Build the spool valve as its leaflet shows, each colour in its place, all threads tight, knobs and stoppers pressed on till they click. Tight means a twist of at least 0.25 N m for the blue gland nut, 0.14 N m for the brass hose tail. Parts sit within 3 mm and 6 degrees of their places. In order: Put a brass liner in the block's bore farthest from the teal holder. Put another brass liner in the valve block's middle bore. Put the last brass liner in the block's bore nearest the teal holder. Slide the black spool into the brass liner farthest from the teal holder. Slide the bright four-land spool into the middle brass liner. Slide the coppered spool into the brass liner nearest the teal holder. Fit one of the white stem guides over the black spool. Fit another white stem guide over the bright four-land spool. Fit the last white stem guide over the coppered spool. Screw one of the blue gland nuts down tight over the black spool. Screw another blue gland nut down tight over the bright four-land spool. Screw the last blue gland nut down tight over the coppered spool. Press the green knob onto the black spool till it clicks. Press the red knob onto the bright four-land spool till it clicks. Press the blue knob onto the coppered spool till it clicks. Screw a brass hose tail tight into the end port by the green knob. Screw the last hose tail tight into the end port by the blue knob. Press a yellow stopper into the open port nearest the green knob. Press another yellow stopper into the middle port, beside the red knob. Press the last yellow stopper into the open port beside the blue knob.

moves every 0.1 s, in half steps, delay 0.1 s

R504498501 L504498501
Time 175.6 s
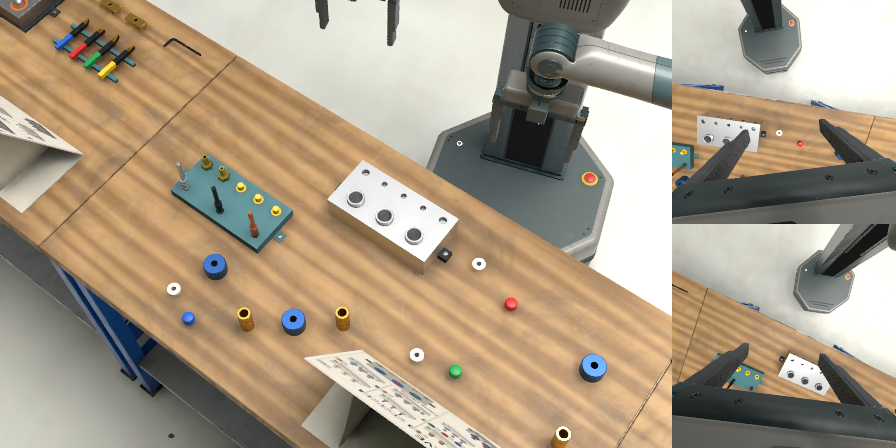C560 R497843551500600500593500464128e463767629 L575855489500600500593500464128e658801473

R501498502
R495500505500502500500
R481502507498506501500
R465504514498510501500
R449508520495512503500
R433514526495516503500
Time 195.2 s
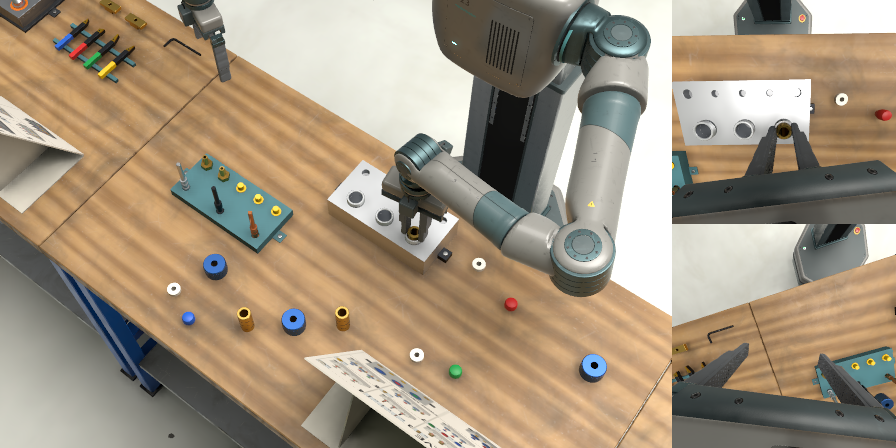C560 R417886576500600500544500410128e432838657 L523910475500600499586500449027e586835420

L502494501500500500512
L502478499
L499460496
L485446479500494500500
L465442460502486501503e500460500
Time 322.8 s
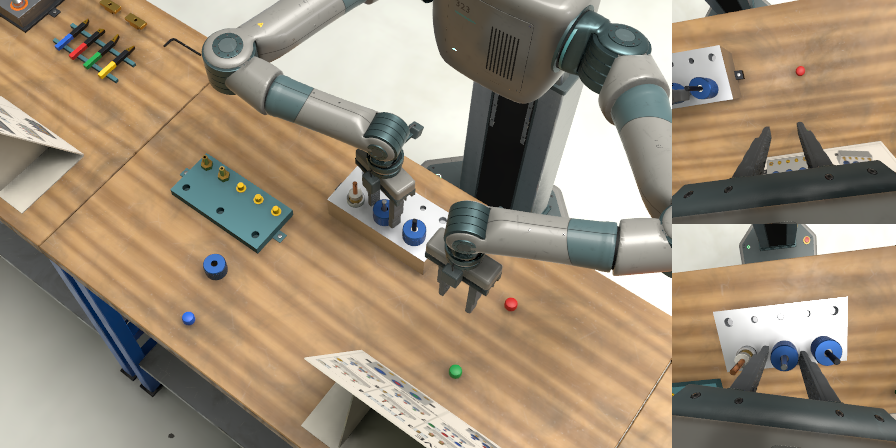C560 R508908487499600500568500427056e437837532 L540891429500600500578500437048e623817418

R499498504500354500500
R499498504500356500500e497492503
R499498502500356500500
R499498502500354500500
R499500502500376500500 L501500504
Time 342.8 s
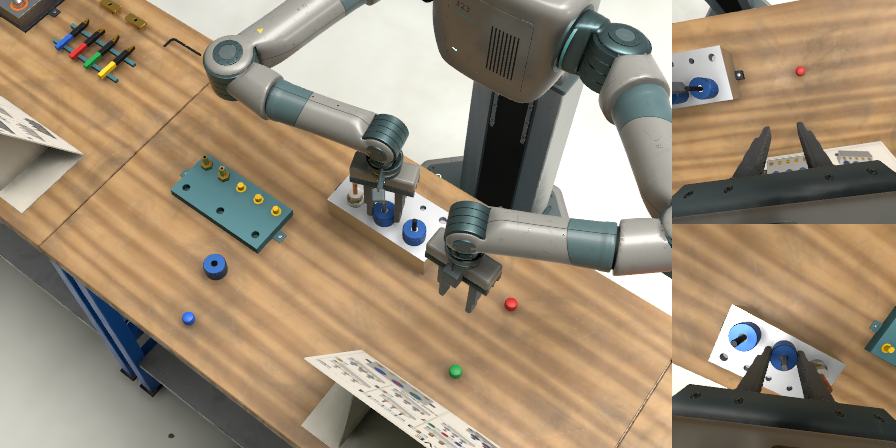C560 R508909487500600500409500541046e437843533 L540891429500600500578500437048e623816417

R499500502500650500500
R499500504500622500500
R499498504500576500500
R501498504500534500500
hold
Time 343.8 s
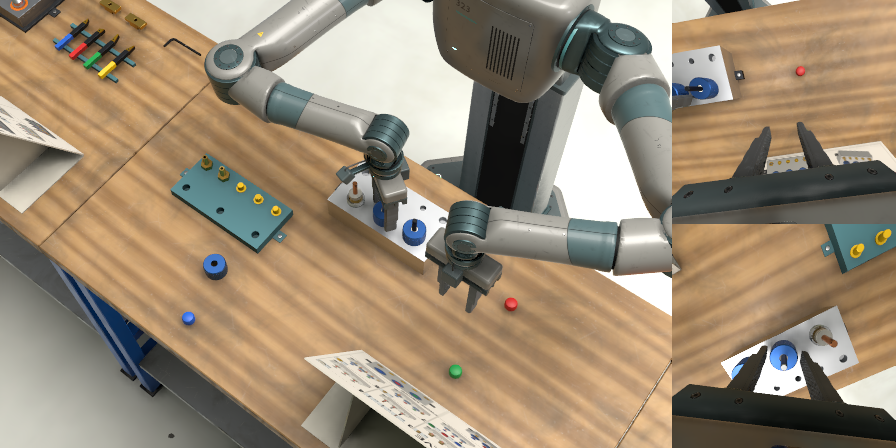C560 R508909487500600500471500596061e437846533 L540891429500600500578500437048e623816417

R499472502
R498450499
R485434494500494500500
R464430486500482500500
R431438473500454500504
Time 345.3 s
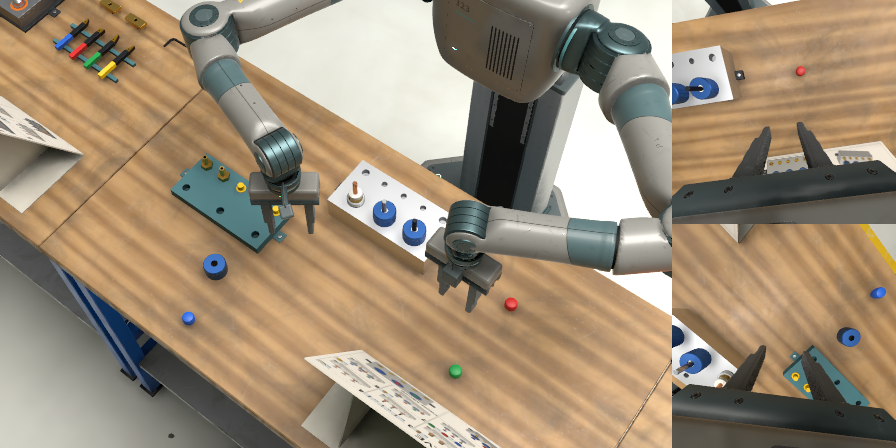C560 R458901474500600500400500496066e425839551 L540891429500600500578500437048e623816417

R377538480499398502500
R378538478498398501504
R380540478498400501500
R383542479498414501497
R393544482499432502500
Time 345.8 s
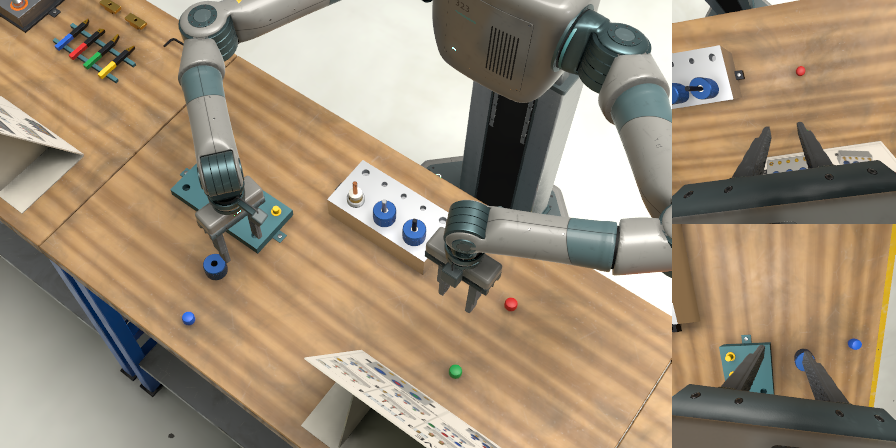C560 R432909469501600500429500430070e424842555 L540891429500600500578500437048e623816417

R421540485499456502500
R453536491
R481522495
R496512499
hold
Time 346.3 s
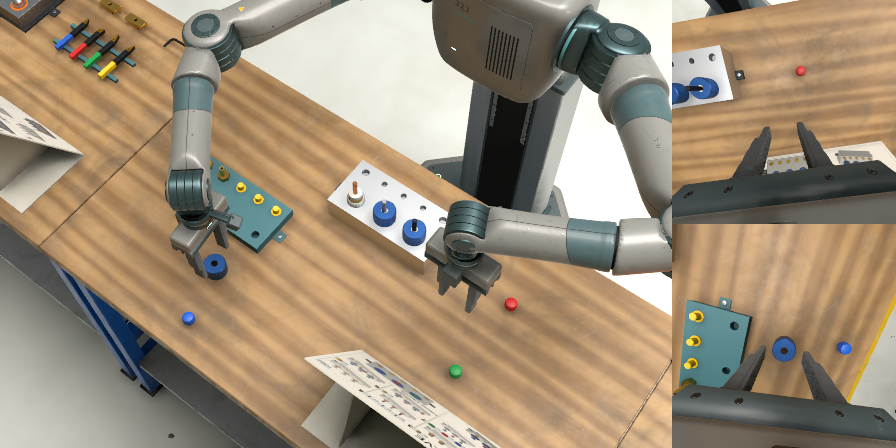C560 R418917467500600500448500414067e425845552 L540891429500600500578500437048e623816417

hold
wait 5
R502498501
hold
hold
R503514503500498500500
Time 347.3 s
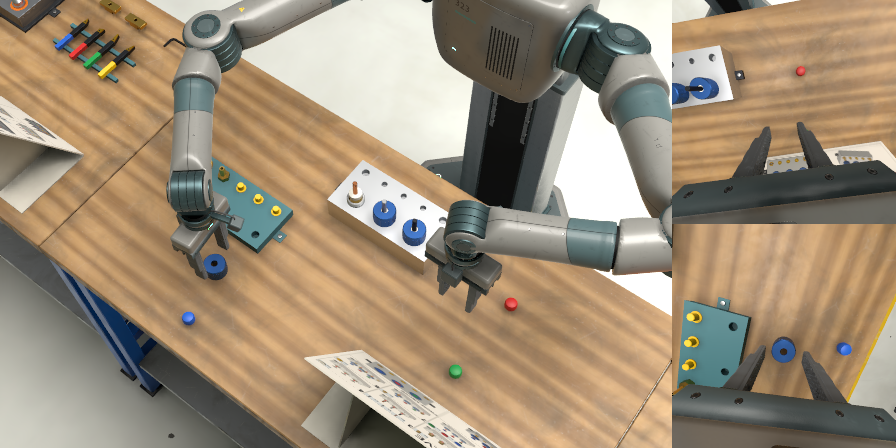C560 R419917467500600500448500414067e426845552 L540891429500600500578500437048e623816417

R505528505
R505540505
R501538502
R499526502
R501514502500500500460
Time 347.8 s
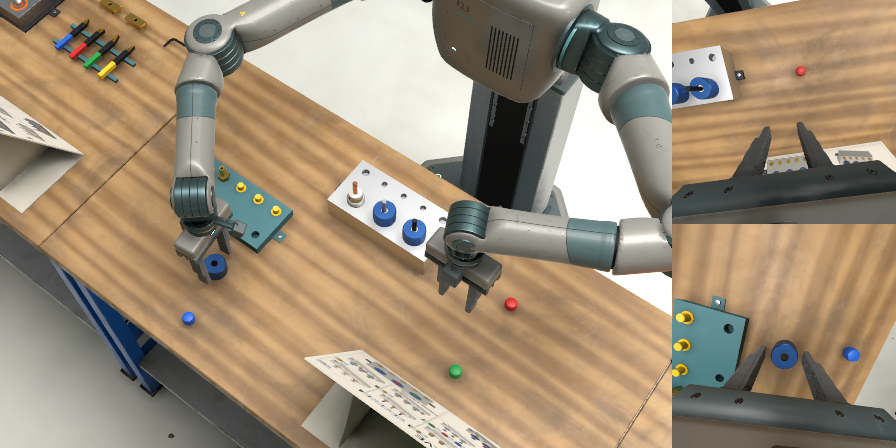C560 R419924467500600500449500414067e426848552 L540891429500600500578500437048e623816417

R501506502500500500460
R501502502500500500460
R501502502498500499490
R501502502500500500490
R501502502500500500490
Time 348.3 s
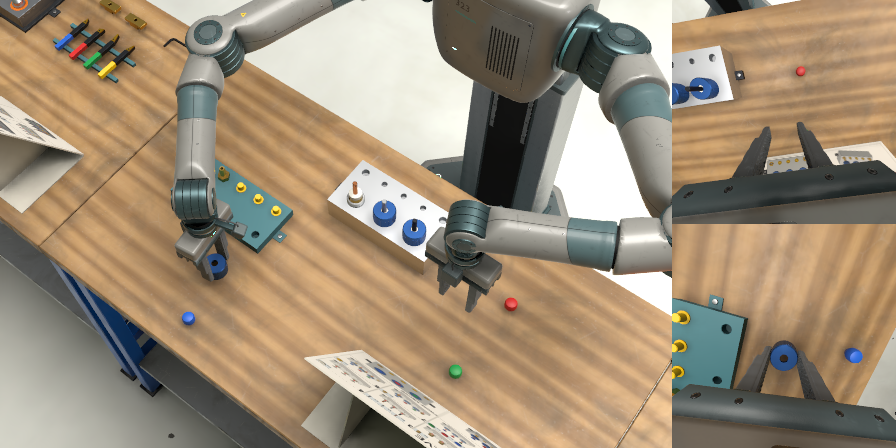C560 R419925467500600500449500414047e426849552 L540891429500600500578500437048e623816417

hold
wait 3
R507486504
R514470508500494500500
R535444518500476500500
R559428528500452500500
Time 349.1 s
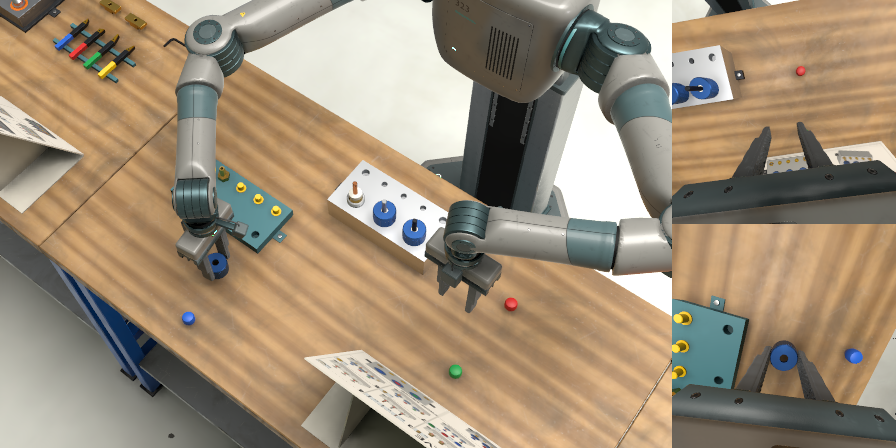C560 R420924467500600500450500414047e426848552 L540891429500600500578500437048e623816417

R583418539500420500500
R596416544501396498500
R603416548502382499500
R605416549502376499500e493456512
R607418549502374499500e496454507 Le496500499
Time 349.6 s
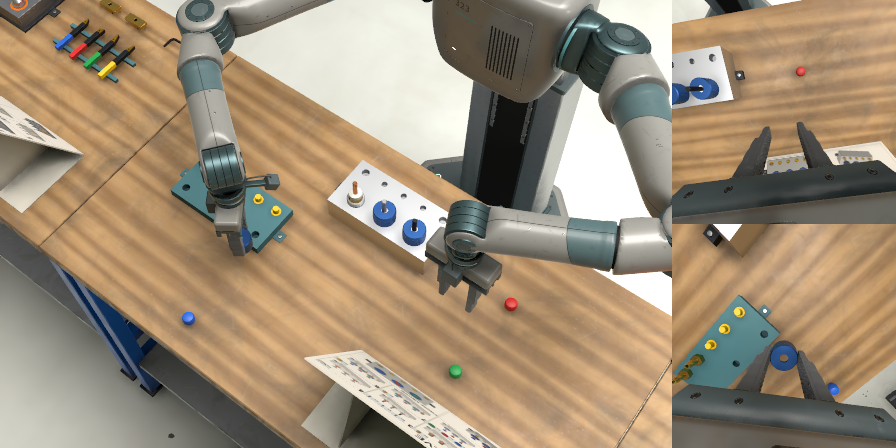C560 R436908474499600499504499400047e422841559 L540891429500600500578500437048e624816417

R609420550502374499500
R610424552502374499500
R612426553502374499500
R616432554502374499500
R618440554502374501500
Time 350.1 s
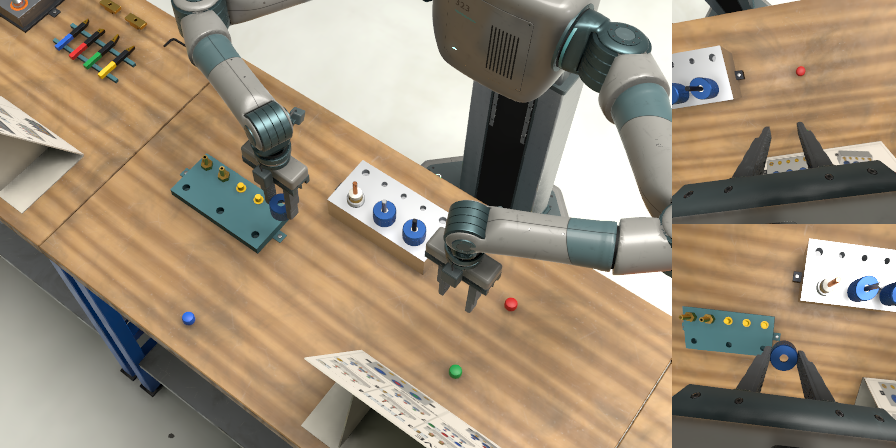C560 R459891484499600499582500443047e421832560 L540891429500600500578500437048e623816417

R624456556502374501500e516478465
R626474556502378499500e520486458
R618500554502394499500
R603522548502416499500
R572536534501448498500
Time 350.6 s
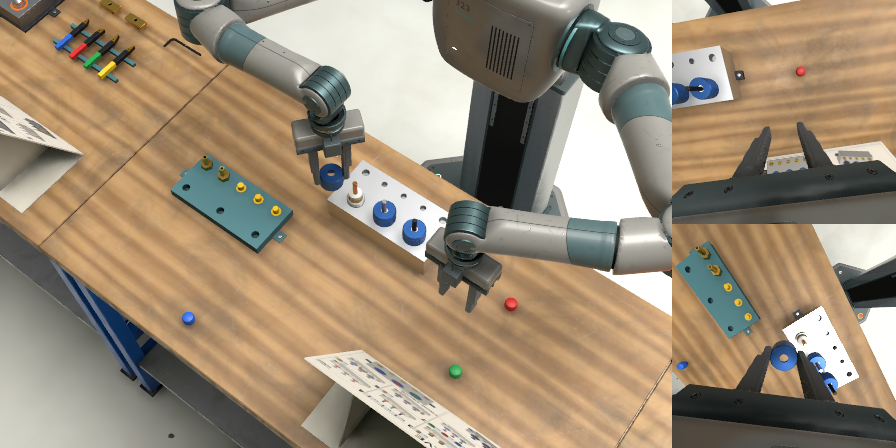C560 R484884495499600499596501527047e424827554 L540891429500600500578500437048e623816417

R540540519501474498500
R516528509
R505516505
hold
hold
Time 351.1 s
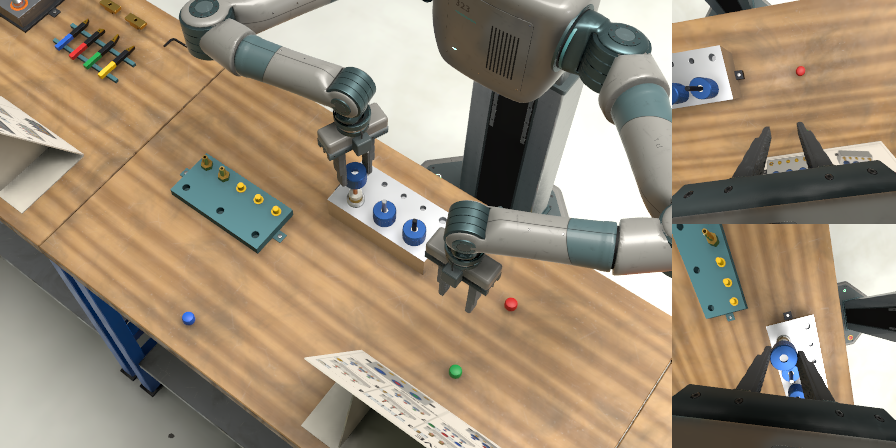C560 R493890499500600500587500549047e426832549 L540891429500600500578500437048e623816417

hold
R501502502
R499510502
R499526502
R499544502
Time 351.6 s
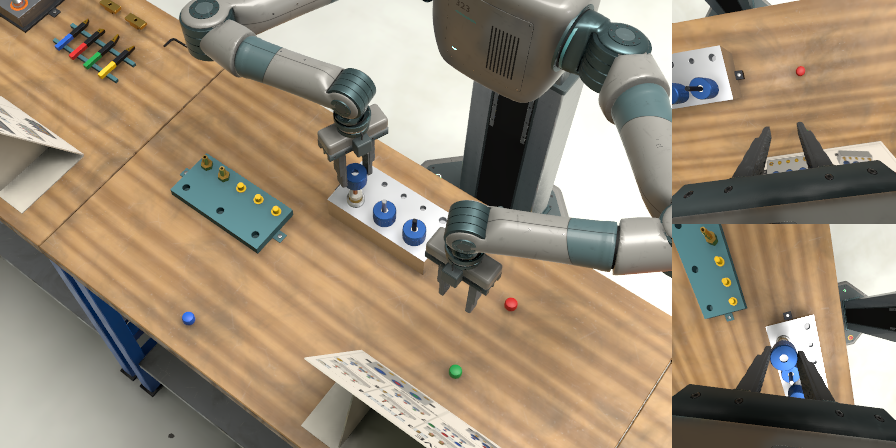C560 R493892499500600500587500549047e426833550 L540891429500600500578500437048e623816417

R501558502
R499566502
R501562504
R501554504
R501534502
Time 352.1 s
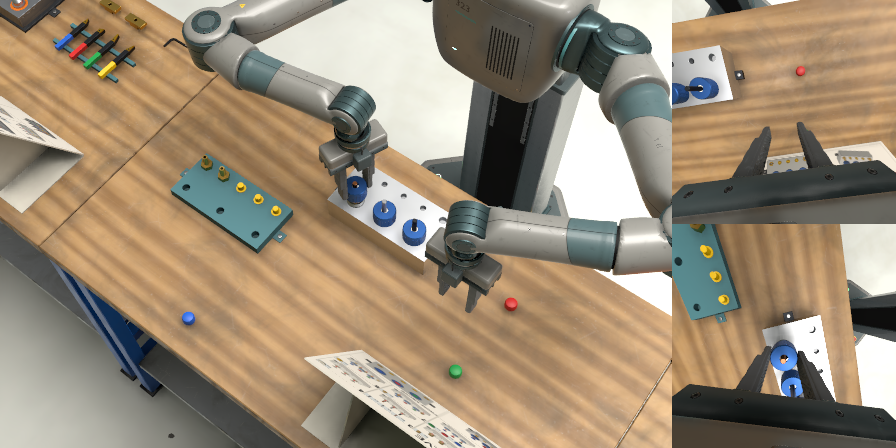C560 R493904499500600500587500549047e426841550 L540891429500600500578500437048e623816417

hold
hold
hold
R501498502
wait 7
R501500502500546500504
R501502504500594500500
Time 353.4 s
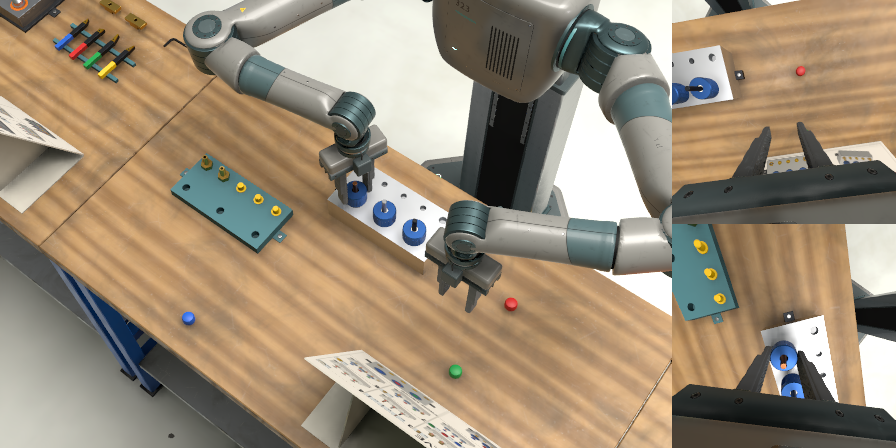C560 R493907499500600500587500549047e426844550 L540891429500600500578500437048e623816417

R503502505500630500500
R501502504500640500500
R501502502500644500500
R501502502500646500500
R501502502500646500500e502510499
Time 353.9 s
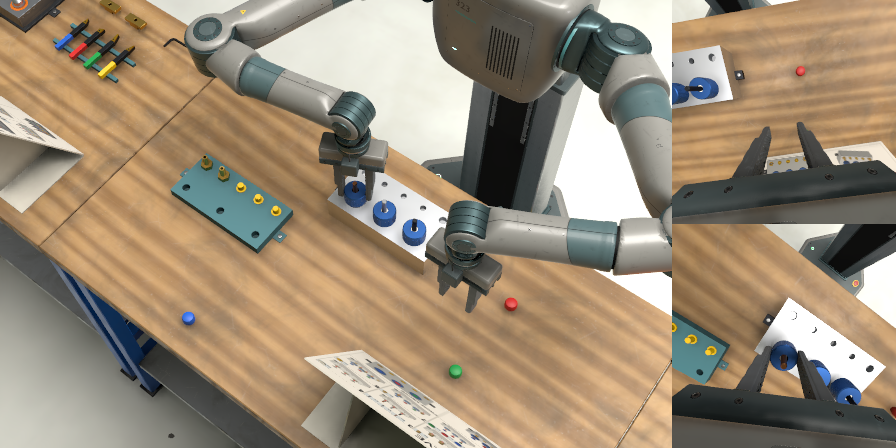C560 R493907499500600500595500468047e426846551 L540891429500600500578500437048e623816417

R501502502500646500500
R501502504500646500500
R501502504500646500500
R501502504500646500500
R501502504500646500500
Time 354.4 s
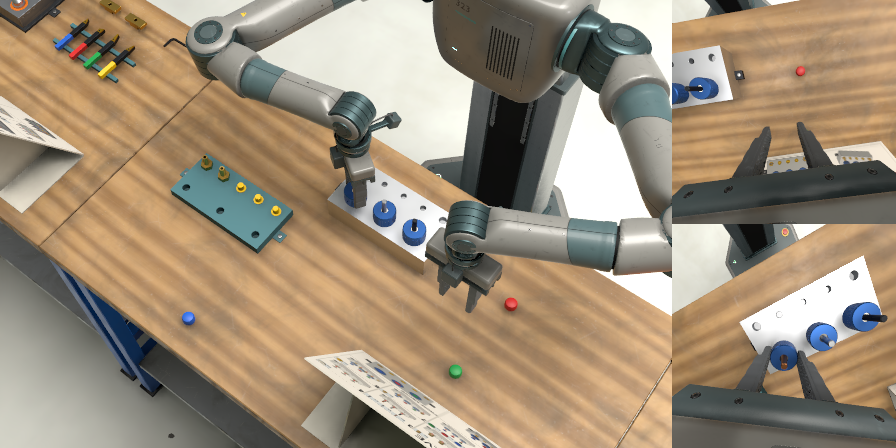C560 R493907498500600500517500402047e427849550 L540891429500600500578500437048e623816418

R501502504500646500500
R501502504500646500500
R501502504500646500500e502512501
R501502504500646500500
R501502504500646500500
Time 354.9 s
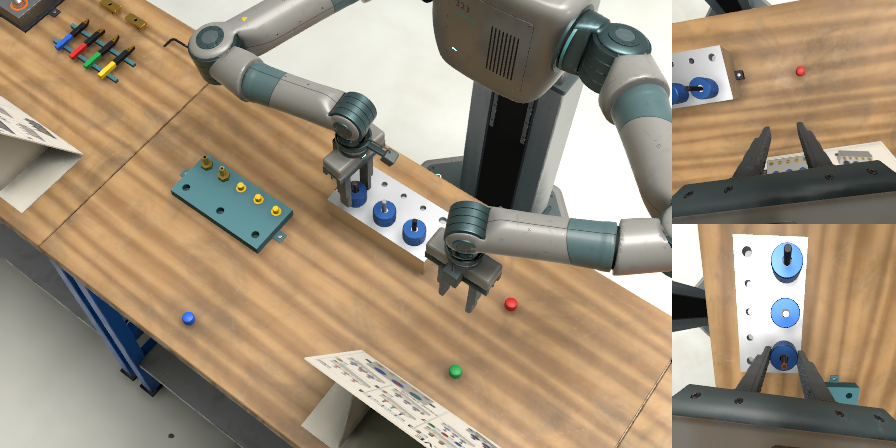C560 R493908498500600500422499437047e427852550 L540891429500600500578500437048e623816417

R501502504500646500500
R501502504500646500500
R501502504500646500500
R501502504500644500500
R501502504498644499500e501516504
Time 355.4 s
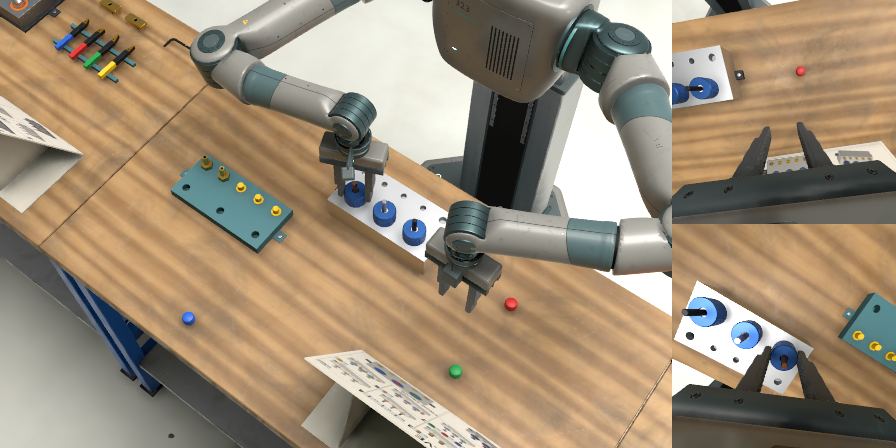C560 R493908498500600500407500538047e428855550 L540891429500600500578500437048e623816417

R501502504498646499500
R503502505498646499500
R503502505501646498500
R503502505499630498500e501508504
R503502505499552498500e489448503
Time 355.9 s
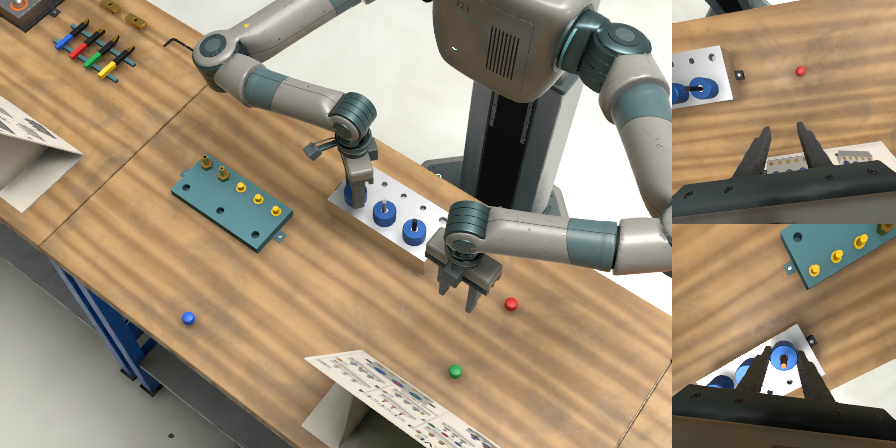C560 R493908498499600500488500599047e429858550 L540891429500600500578500437048e623816417

R503502503500460500514e479402501
R503502503500392500509e484408500
R501500502500364500500
R499496502501356498500
R499498502501356498500
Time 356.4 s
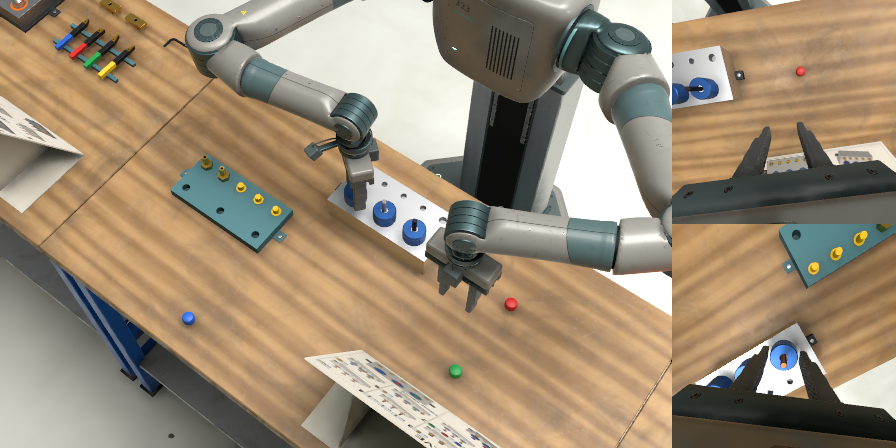C560 R493908499499600500469500595056e427845550 L540891429500600500578500437048e623816418

R499498502500356500500e498490501
R499498502498356499500
R501498502498354499500
R501500502500354500500e498492501
R501500502500354500500
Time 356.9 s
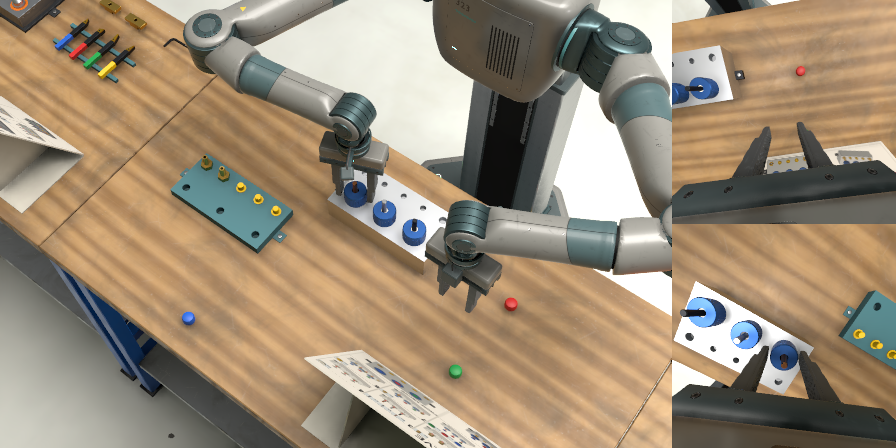C560 R493908499500600500402500519056e426843550 L540891429500600500578500437048e623816417

R501498502500354500500
R501498502500356500500e498490501
R499498504500356500500
R499498504500356500500
R501498502500354500500
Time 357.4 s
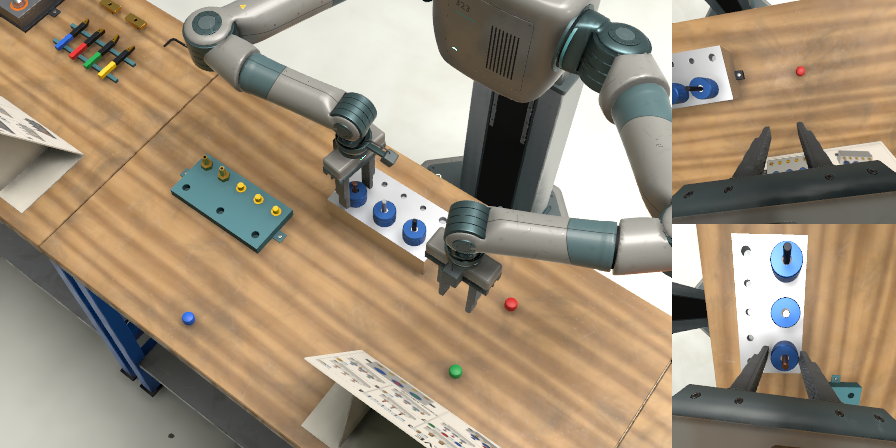C560 R493908499500600500436500423056e426841550 L540891429500600500578500437048e623816417

R501498502500354500500e498490501
R501498502500354500500
R499498502500354500500
R499498502500354500500
R499498502500356500500
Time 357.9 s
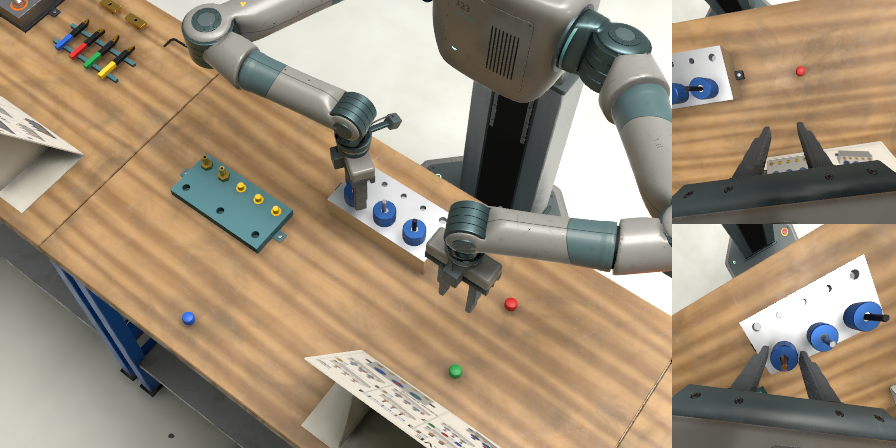C560 R493908499500600500537500407056e426839550 L540891429500600500578500437048e623816417

R499500502500356500500e503490497
R501500502500356500500
R501498502500354500500
R501498504500354500500
R499498504499354502500
